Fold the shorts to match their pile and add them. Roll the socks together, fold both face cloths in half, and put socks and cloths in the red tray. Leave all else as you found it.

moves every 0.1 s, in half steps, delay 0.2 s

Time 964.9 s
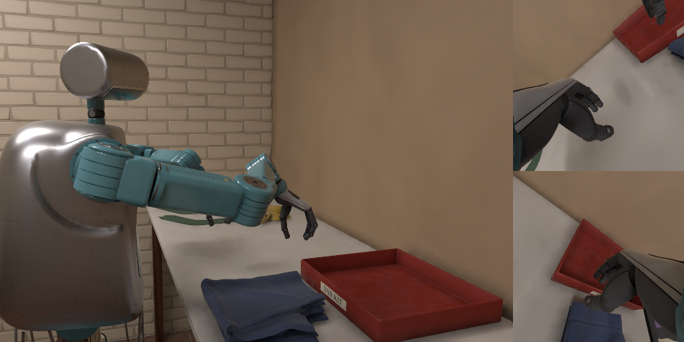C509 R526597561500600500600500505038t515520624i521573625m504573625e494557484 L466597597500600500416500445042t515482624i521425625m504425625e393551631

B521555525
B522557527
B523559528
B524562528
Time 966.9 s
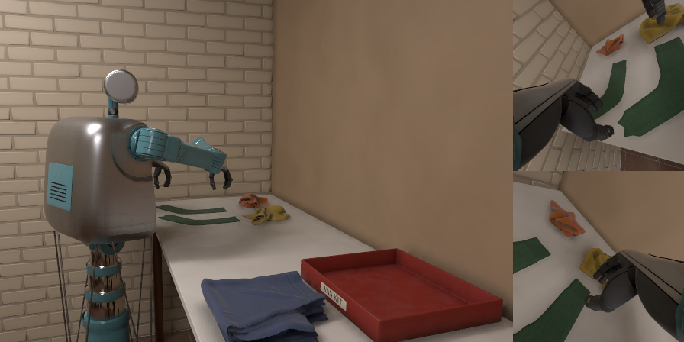C509 R449598754500600500588500547038t515520624i521573625m504573625e453557670 L380598761500600500448500415042t515482624i521425625m504425625e299551761

B517541519
B515537517
B513533515
B511528513
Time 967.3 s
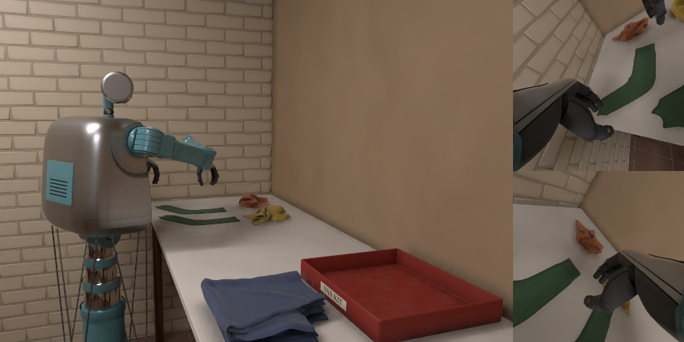C509 R435598775500600500586500551038t515520624i521573625m504573625e442557694 L366598778500600500452500412042t515482624i521425625m504425625e282551775

B509523511
B507518508
B505513506
B504508504
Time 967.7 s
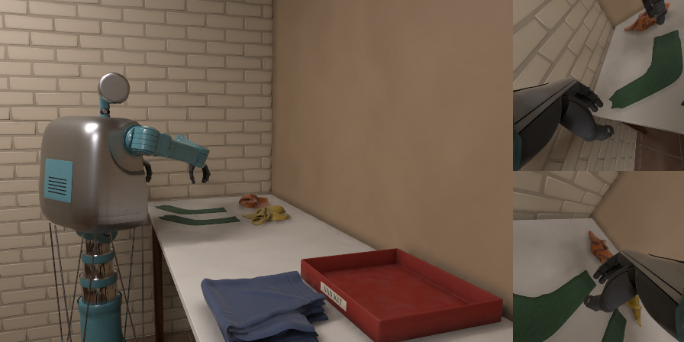C509 R424598788500600500584500554038t515520624i521573625m504573625e434557707 L354598789500600500455500410042t515482624i521425625m504425625e272551783

hold
hold
hold
hold
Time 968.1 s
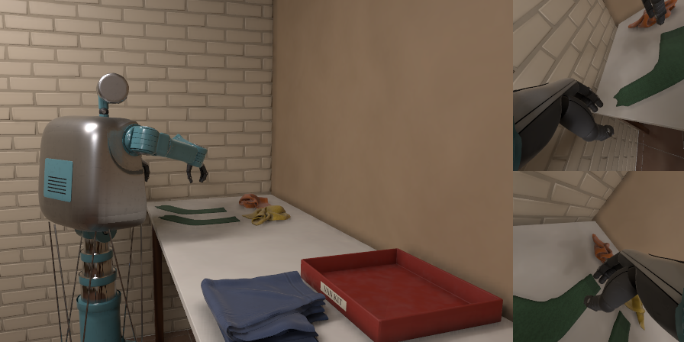C509 R423598790500600500584500555038t515520624i521573625m504573625e433557710 L353598790500600500456500410042t515482624i521425625m504425625e270551784

hold
hold
hold
R520512499 L520512515500506500500
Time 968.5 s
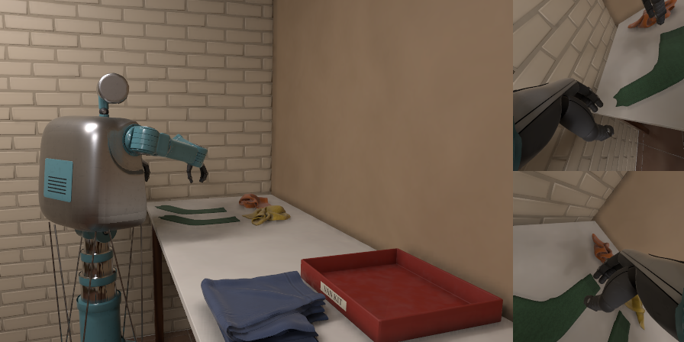C509 R423598790500600500584500555038t515520624i521573625m504573625e433557709 L353598790500600500456500410042t515482624i521425625m504425625e270551784

R540526500500502500500 L541526530500510500500
R551534501500504500500 L548534535500512500500
R549536501 L545534532500512500500
R543536502500502500500 L541536530500512500500
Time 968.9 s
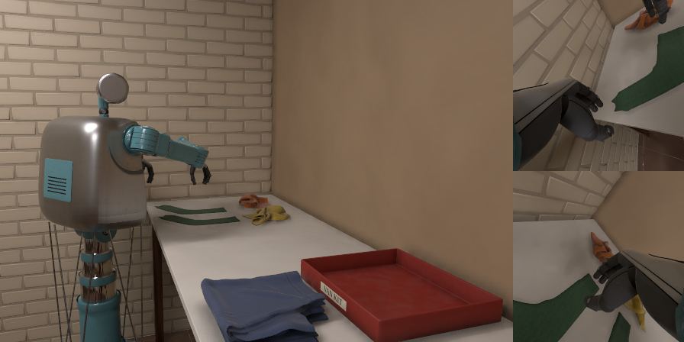C509 R431603790500600500585500553038t515520624i521573625m504573625e435559708 L361603796500600500450500414042t515482624i521425625m504425625e275553785

R540540500500502500500 L539540529502512500500
R538542500500504500500 L534542525502512498500
R535544501 L532544522500512498500
R531544503500502500500 L527544520500512500500
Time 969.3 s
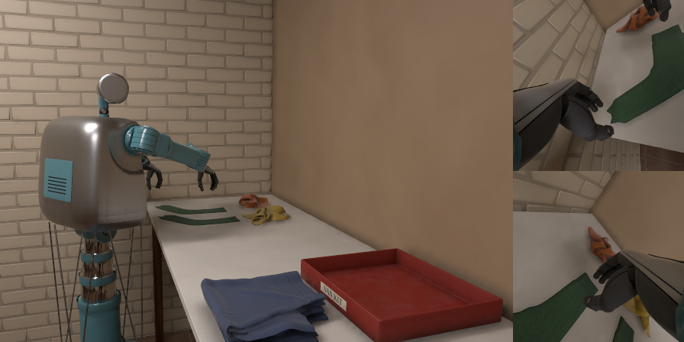C509 R440611790500600500586500552038t515520624i521573625m504573625e436562706 L369612802500600500442500418042t515482624i521425625m504425625e281557786

R529548502500504500500 L525546519500512500500e522512501
R527550502 L523550517500510498500
R523554503500504500500 L520554515502506498500
R519556503500504500500 L518558511502506500500
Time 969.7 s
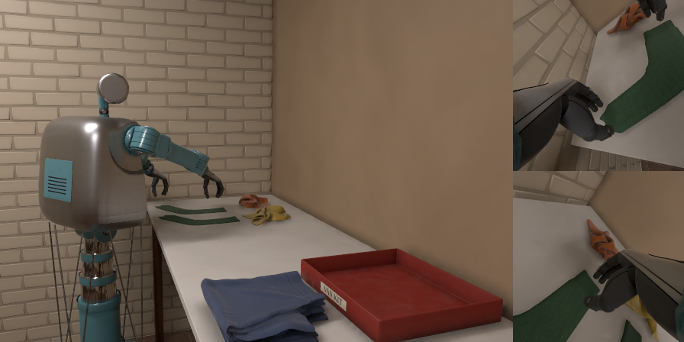C509 R446622790500600500587500550038t515520624i521573625m504573625e434565705 L375622806500600500436500423042t515482624i521425625m504425625e285560786

R517554504502504500500 L514556510500506500500
R510536501 L509536507
hold
R500500500
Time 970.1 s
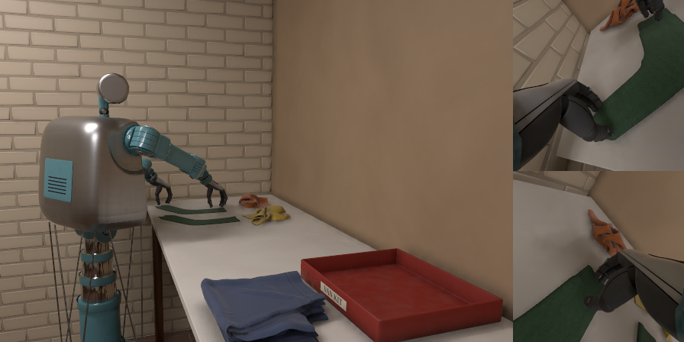C509 R448631791500600500588500548038t515520624i521573625m504573625e430568707 L377631807500600500434500425042t515482624i521425625m504425625e289565785

hold
L498500500
hold
R500502500
R500504500 L500504500
R500506500 L500506500
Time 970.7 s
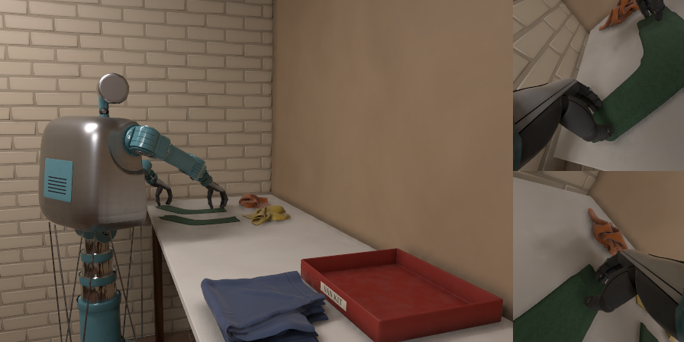C509 R448631791500600500588500548038t515520624i521573625m504573625e430568707 L377631807500600500434500425042t515482624i521425625m504425625e289566784

R500506500 L500506500
R500506500 L500506500
R500506500 L500506500
R500508500 L500506500
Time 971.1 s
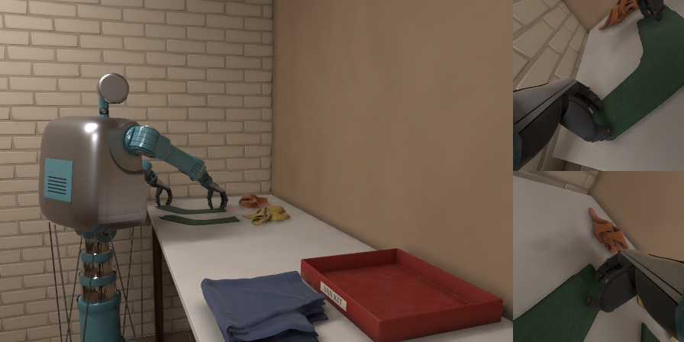C509 R448632791500600500588500548038t515520624i521573625m504573625e429569707 L377632807500600500434500425042t515482624i521425625m504425625e289566784

R500508500 L500506500
R500508500 L500506500
R500506500 L500506500
R500504500 L500506500
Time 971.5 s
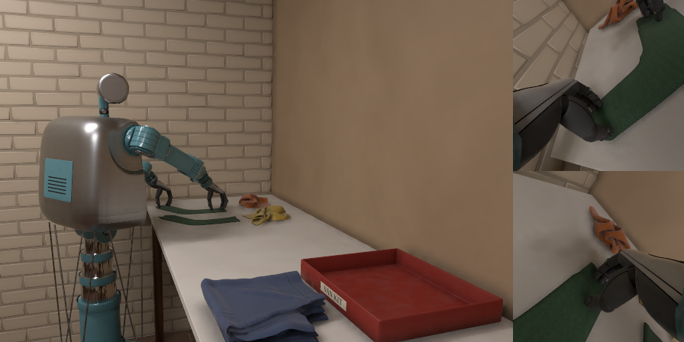C509 R448634791500600500588500548038t515520624i521573625m504573625e428569707 L377634807500600500434500425042t515482624i521425625m504425625e290567784

R500504500
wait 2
R500504500t500505500i500495500m500495500 Lt500495500i500504500m500505500
R500506500
Ri500495500 L500506500t500495500i500504500m500505500
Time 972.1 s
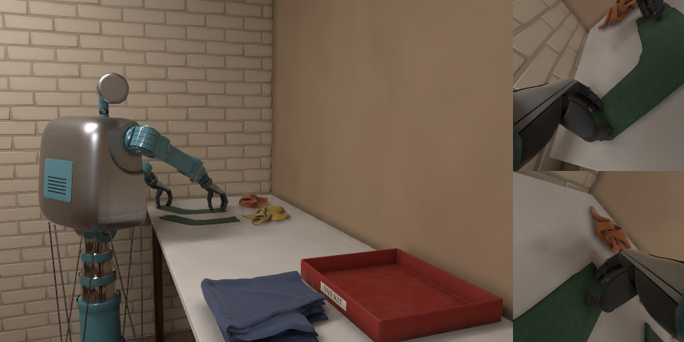C509 R448634791500600500588500548038t515520624i521573625m504573625e428569707 L377634808500600500434500425042t515482624i521425625m504425625e290567784

Rt500504500i500495500m500495500 Lt500495500i500504500m500505500
Rt500504500i500495500 Li500504500m500505500
Rt500504500i500495500m500496500 Lt500495500i500504500m500505500
Rt500504500i500495500m500495500 Lt500495500i500504500m500505500
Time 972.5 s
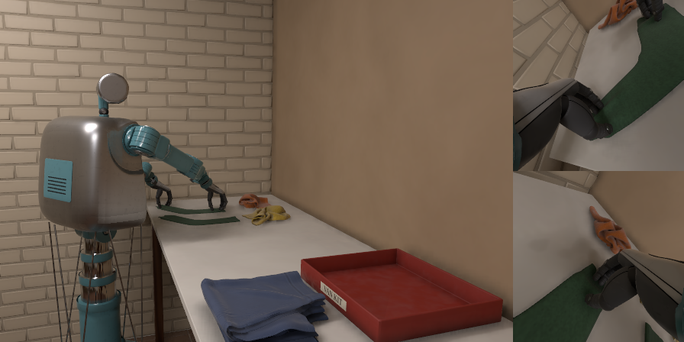C509 R448634791500600501588500548028t515524624i521567625m504567625e428569707 L377634808500600500434501425031t515477625i521430625m504432625e290567784

Rt500505500i500495500 Lt500495500i500504500m500505500
Ri500495500m500495500 L500508500t500495500i500504500m500505500
R502508500t500505500i500495500m500495500 Lt500495500i500504500m500505500
Rt500505500i500495500m500495500 L498506498t500494499i500504500m500505500
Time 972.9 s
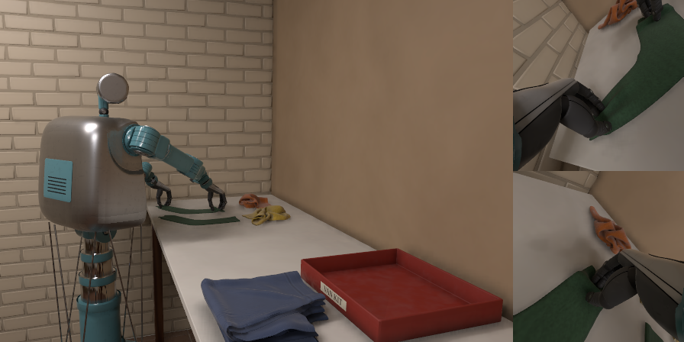C509 R448634791500600501588500548017t515529624i521561625m504561625e428569707 L377634808500600500434500425020t515472625i521435625m504438625e290567784

Rt500505500i500494500m500495500 Lt500494499i500504500m500505500
R500506498t500506500i500494500m500495500 Lt500495500i500504500m500505500
Rt500506500i500494500m500495500 Lt500496500i500505500m500505500
R502508498t500506500i500494499m500495500 L498508500t500496500i500505500m500505500
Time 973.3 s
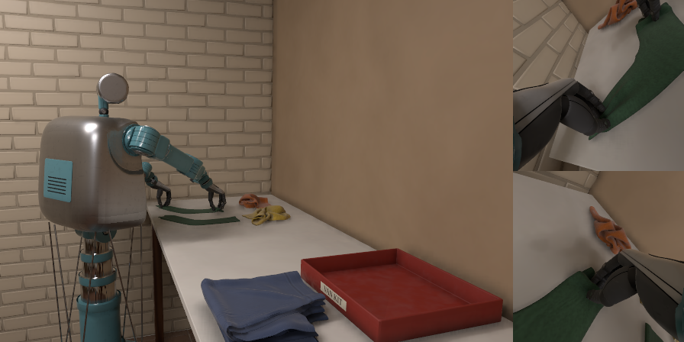C509 R448634791500600501588500548007t515533625i521554626m504555625e428569707 L377634807500600500434501425009t515466624i521440625m504444625e290567784

Rt500507499i500494498m500495500 Lt500495500i500505500m500505500
Rt500503499m500495500 Lt500495500i500505500m500505500
R502508500t500510497i499494498m500498499 Lt500495500i500505500m500505500
Rt502521493i498487495m501495497 L498508500t500493500i500506500
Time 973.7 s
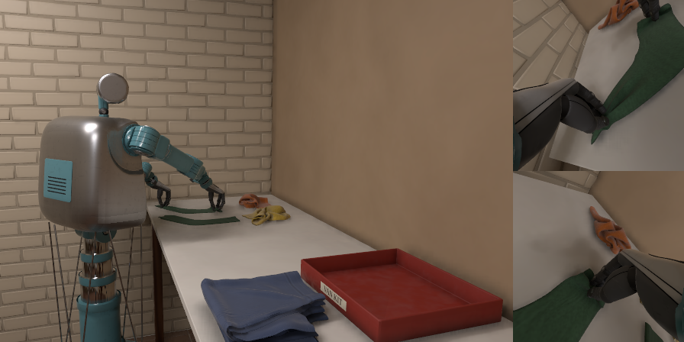C509 R448634791500600501588500548000t515535625i521551626m504550626e428569707 L377634807501600500434501425002t515463625i521444626m504449625e290567784

Rt503531487i498481491m501492495 Lt500498499i500507499m500502499
R502506498t504534485i498479490m501491495 L498508500t500496499m500502499
Lt501483494i499510496m501506497
Lt503472489i498515493m501510495
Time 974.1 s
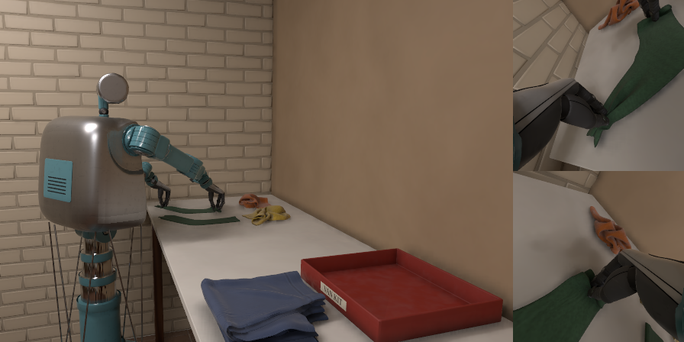C509 R448634791500600501588500548000t515535625i520550625m505549625e428569707 L377634807501600500434501425000t515463626i521448626m504451626e290567784

R502508500 Lt504464484i498520490m501513494
hold
Lm501512493
hold
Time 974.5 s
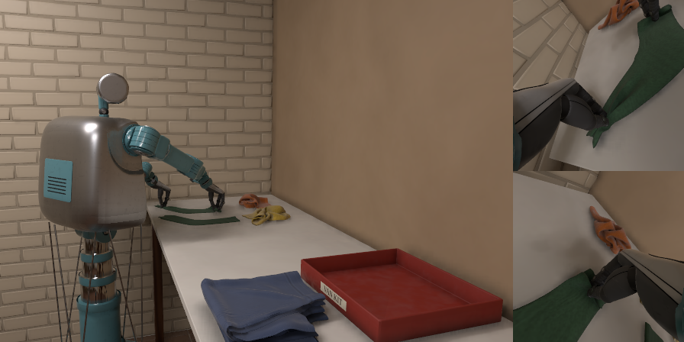C509 R448634791500600501588500548000t515536625i522549625m505549625e428569707 L377634807500600500434501425000t514463626i519450625m505452626e290567784

hold
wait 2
R502486498 L499488496
R501466496 L501468494
R503454495500500498500 L503454493
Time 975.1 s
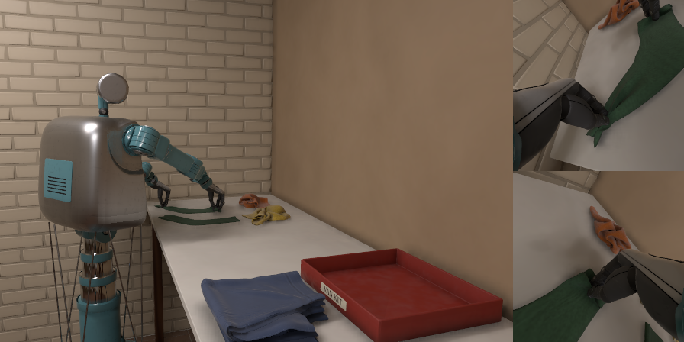C509 R448634791500600500588500548000t515536625i522549625m505549625e429569707 L377634807500600500434500425000t516462626i521449626m505452626e290567784

R501454492 L502454490
R501458492 L502460488
R505462491 L504464485
R506464487498500500500 L506464483
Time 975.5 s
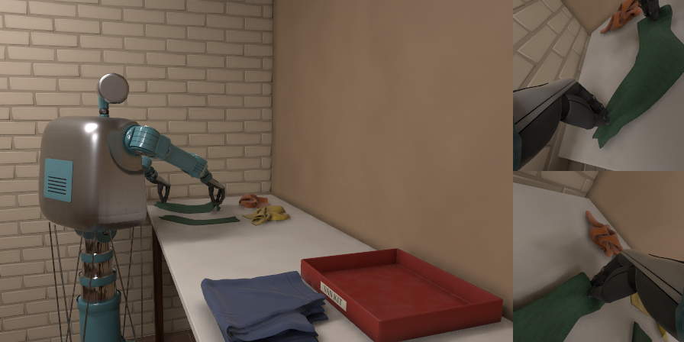C509 R448625790501600500588499548000t515536625i522550625m505549625e434567704 L378625806500600500434500425000t516462626i521449626m505452626e289563785

R505466481 L507464479498498502500
R507466479500498500500 L509468476
R511468476 L510468472500498500500e511486506
R512470472500498500500e535490475 L511470468
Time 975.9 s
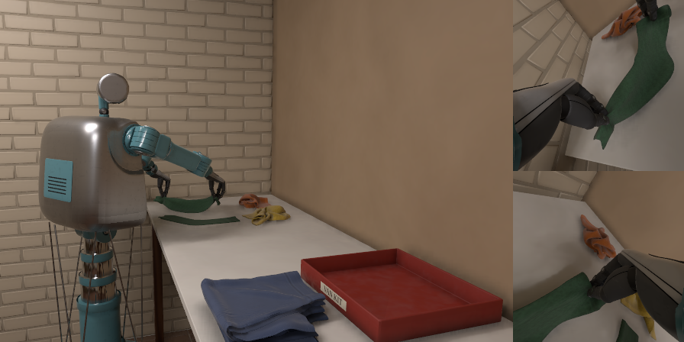C509 R450616786501600500588500548000t515536625i522550625m505549625e440566701 L379616801499600499434499425000t516462626i521449626m505452626e290561786

R511472468 L513472464500498500500
R513472464498498500500 L514474459
R514476461 L514474457
R514478459 L516476455500498500500
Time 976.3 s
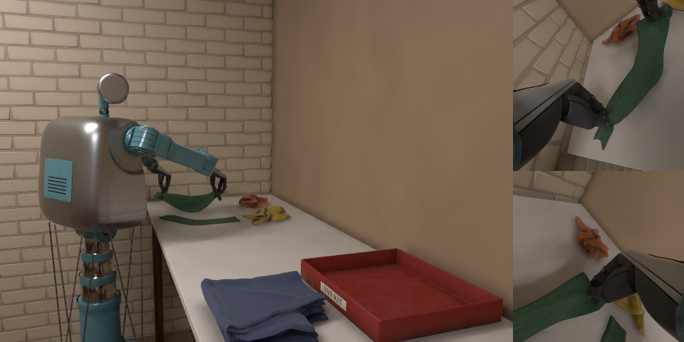C509 R452610780501600500587499549000t515536625i522550625m505549625e447564695 L381611794500600500435500424000t516462626i521449626m505452626e293559787

R514482459500498500500 L514480457
R510488474 L510488472
hold
hold
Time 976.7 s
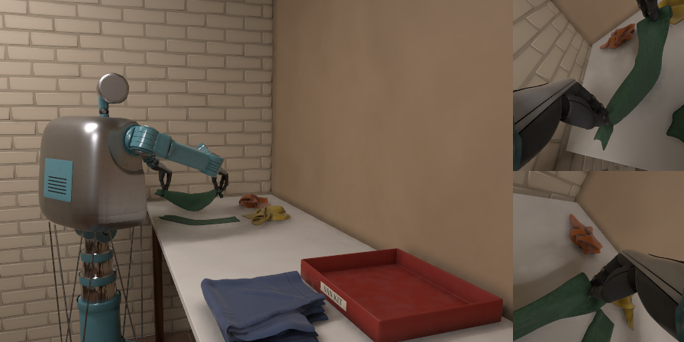C509 R455606771501600500586499551000t515536625i522550625m505549625e453564688 L384606785500600500436500423000t516462626i521449626m505452626e298559787

hold
hold
hold
R500500500
